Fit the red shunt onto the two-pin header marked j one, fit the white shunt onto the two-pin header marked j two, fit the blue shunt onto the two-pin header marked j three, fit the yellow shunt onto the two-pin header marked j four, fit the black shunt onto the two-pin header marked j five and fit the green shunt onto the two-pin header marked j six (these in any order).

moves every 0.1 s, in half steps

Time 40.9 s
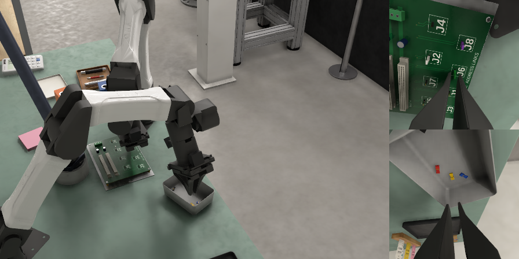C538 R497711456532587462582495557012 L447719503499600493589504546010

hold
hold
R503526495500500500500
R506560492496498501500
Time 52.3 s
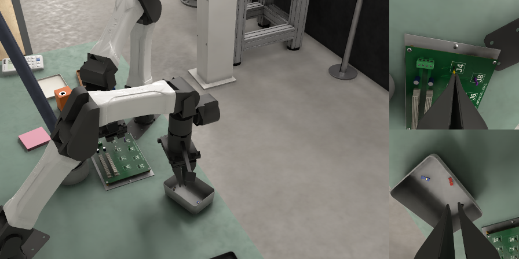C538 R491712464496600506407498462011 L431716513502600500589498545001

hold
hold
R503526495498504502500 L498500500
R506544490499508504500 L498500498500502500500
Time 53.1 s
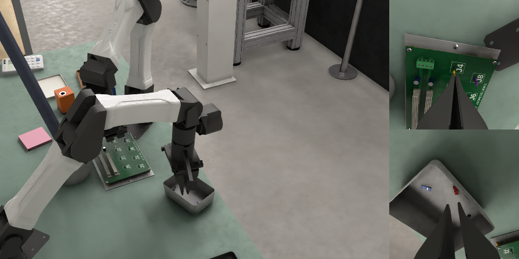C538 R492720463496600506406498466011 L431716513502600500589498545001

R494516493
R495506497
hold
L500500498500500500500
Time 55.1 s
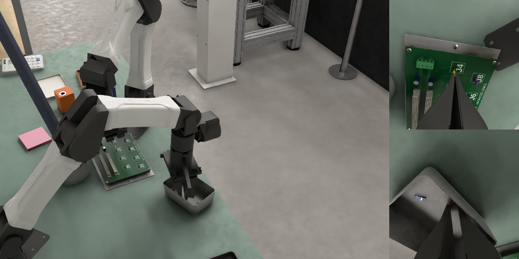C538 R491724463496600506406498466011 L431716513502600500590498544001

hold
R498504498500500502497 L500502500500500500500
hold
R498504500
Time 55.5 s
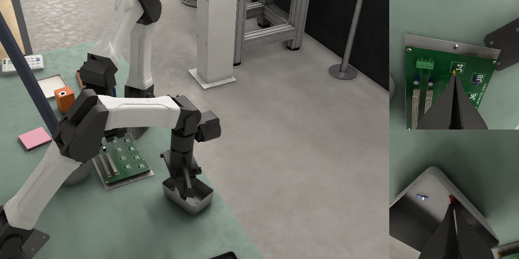C538 R491724463495600506406498466004 L431716513502600500589498545001

hold
hold
R498504500500500500506
L498502500500502500500
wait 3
L500500500500500500500
hold
hold
L496500501
L496498501498502500500
hold
hold
L500498500
L500500500500500500500
hold
L500500500
hold
hold
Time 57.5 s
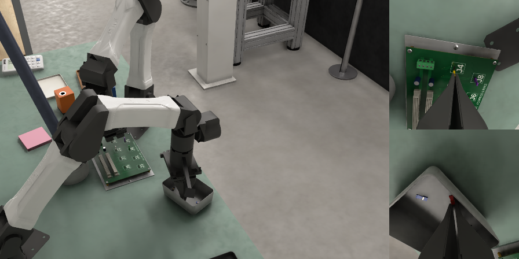C538 R491724463496600506406498466005 L431716513502600500590498544001

L500506502504500499500
L503510503505500497500
L505514503505500495500
L506516501
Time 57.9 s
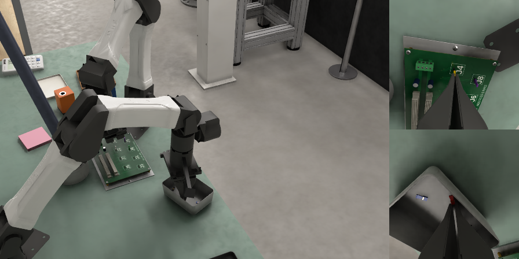C538 R491724463496600506406498466005 L431717513503600502590496544001

L506514501
L507512503501500496500
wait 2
L508516498496498499500
L507520496490496502500
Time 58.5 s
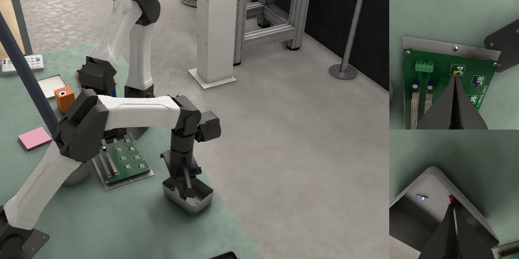C538 R491724463496600506406498466005 L431718513503600502589497545001

L507520494487496505500
L507520494489498505500
L506518492492498502500
L505518495
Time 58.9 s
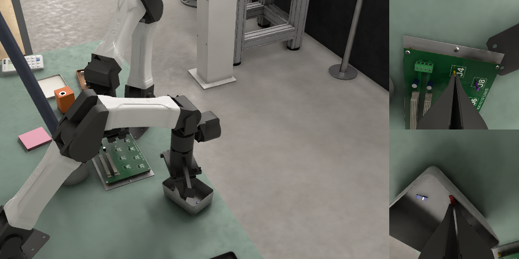C538 R491724463496600506406498466005 L432718513499600496589503546001

L503510497498500498500
L500504500498500500500
L502502500
hold
L502502500498500500500
hold
L500502500498500500510
L500502500498500500509
L502502500500500500500
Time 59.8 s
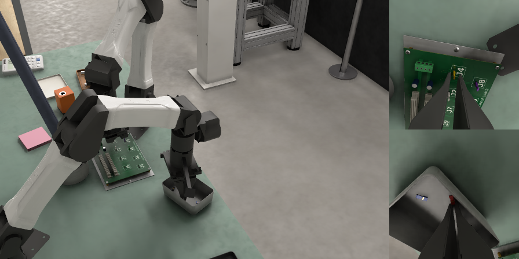C538 R491724463496600506406498466005 L431718513499600496589503545010

L502500500
hold
L500500500
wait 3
R500482500 L503480495498500498500
R502456500502502500500 L508462488497502497500
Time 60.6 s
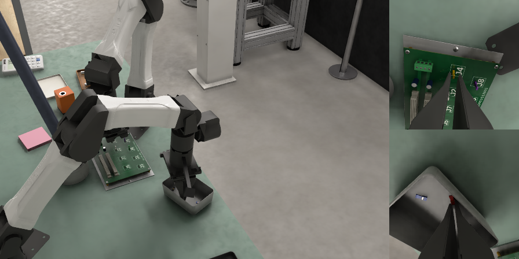C538 R491723463495600506406497466005 L432718513499600497589502546010

R502422500504508499500 L520454469493512489500
R497408495508522500500 L534460449491524479500
R483426479512550508500 L553476428492536465500
R467458464514576517500 L564490413496546456500
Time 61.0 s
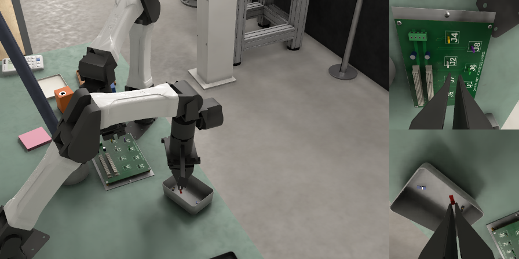C538 R489712460492599510401494486005 L439711503514599491595490529010

R461482462516596525500 L572496403499550451500
R458494469515606531500 L573494399503554450500
R458504479513608538500 L567494399507554449500
R458510487512608542500 L561492398510556446500
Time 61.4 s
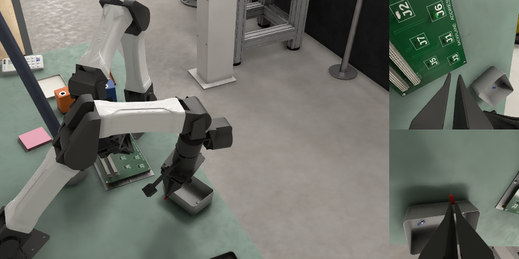C538 R482712455484596525412475541005 L451710488537592486593462499010

R464508494511606547500 L549490399514558445500
R469502499512606551500 L538484397518558443500
R480492503512604553500 L535482393522554442500
R487484505511602555500 L535482393524550443500
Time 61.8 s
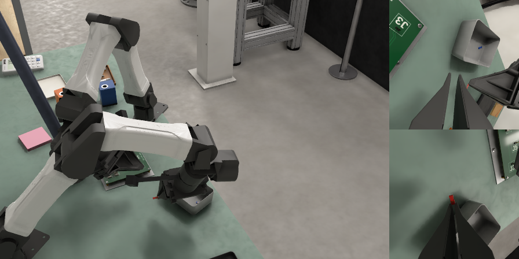C538 R476714454477586546478449583005 L461707468564573478562433459010

R495476505511598557500 L537488401525540449500
R501470504511594555500 L536494416523532456500
R506470501510574545500 L537506446518518469500
R506472501509552531500 L533512474510508481500
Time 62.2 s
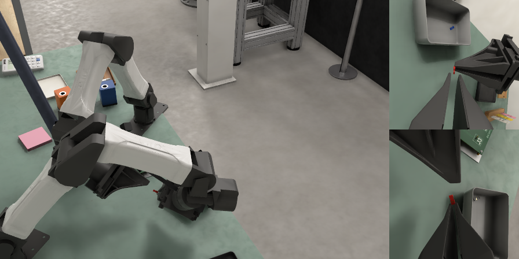C538 R476711455479575562541449576005 L467707456576560474536428440010

R506478501506528517500 L522512487
hold
hold
hold
R501490506504504501500 L513504503500496500500
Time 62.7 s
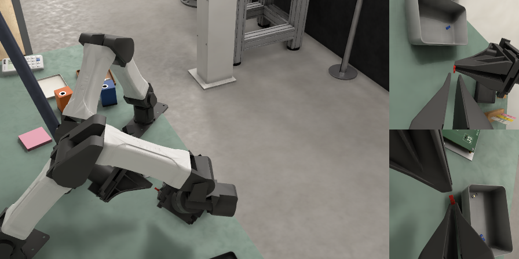C538 R476710455480574564549451572005 L468707455576559473535428440010

R500490510505506505500 L517502502497492503500
R502488510505506505500 L519504502501494504500
R502490508507504503500 L515504503503496503500
R501490504 L511502502505498503500
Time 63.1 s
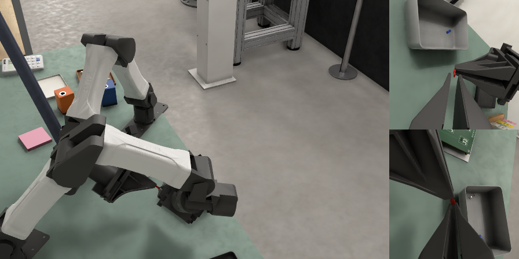C538 R477710456480572566552450570005 L471707455576560476537428441010

L508502500
R499494504 L506500499502500502500
R499494504504500499500
hold
hold
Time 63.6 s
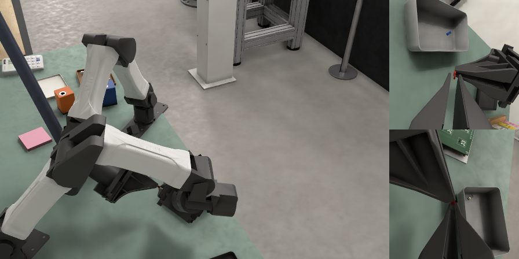C538 R477709456480571567552450569005 L471708455576560476538429440010

R500496502502500500500 L500500498500500500497
R500498502500500500500 L500498498
L500498500498500500497
R502498500
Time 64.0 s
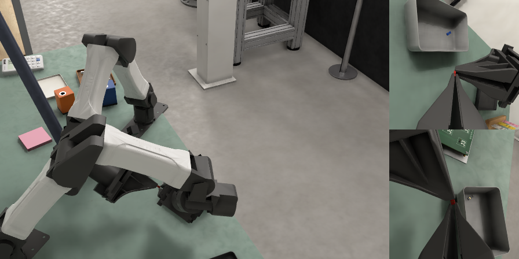C538 R477709456480571567552450569005 L471707455576560476537429440001

L502498500
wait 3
R502498500500500500510
R500498500500500500505
R500498502
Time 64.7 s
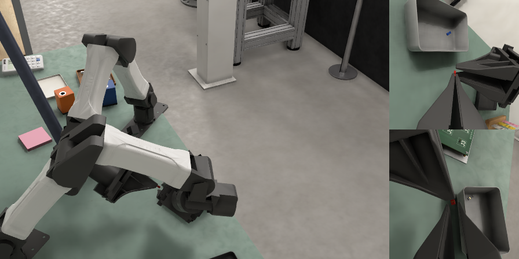C538 R477709456480571567552450569009 L471708455576560476537429440001

hold
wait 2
R505494487 L486492501498500502500
R508488473498500502500 L475486508497498505500
R513482466498502500500 L480486527493486516500
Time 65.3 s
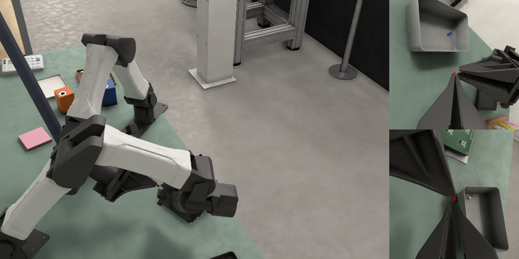C538 R477708454479571567552450569009 L470707456576561477538429440001

R515482466498504500500 L491494549487472532500
R515480466499506496500 L496504571480458548500
R515476468498508492500 L499514586476446559500
R515476468500508492500 L496520597478436565500
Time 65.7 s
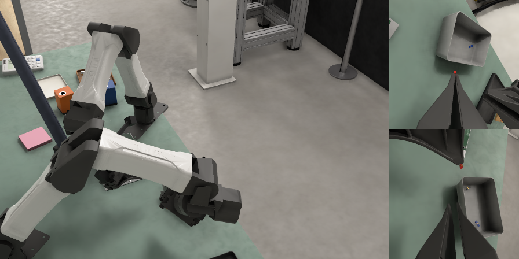C538 R479704449482572568554449568009 L468708465565574484562435456001

R513474468500508492500 L483520598480432564500
R513472468500510492500 L467518596482430564500
R512474471500510492500 L455512592486428563500
R514474470500510490500 L445506584488428564500
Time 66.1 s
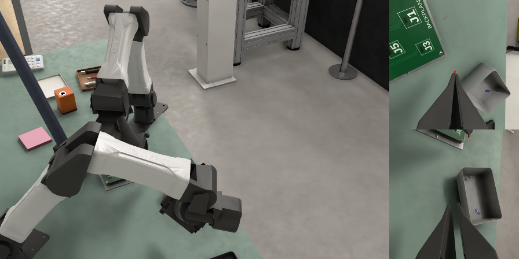C538 R481702443488572569557448564009 L463712483530595495595470503001

R514476470500510492500 L441500573490430562500
R514476470500510492500 L443504556492440553500
R512478473500510492500 L454512539493452541500
R509478477500508492500 L474520520495472524500
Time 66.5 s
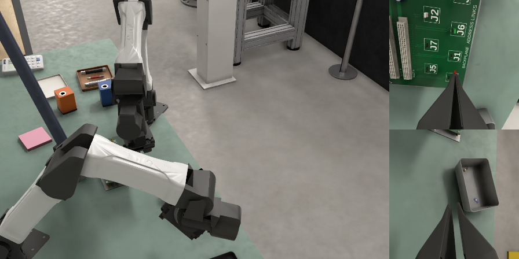C538 R483701438494572569559447561009 L453713493498600494591504541001

R507480484500506492500 L490524509498486511500
R504484491 L496516501499494504500
R503486495
L500506502
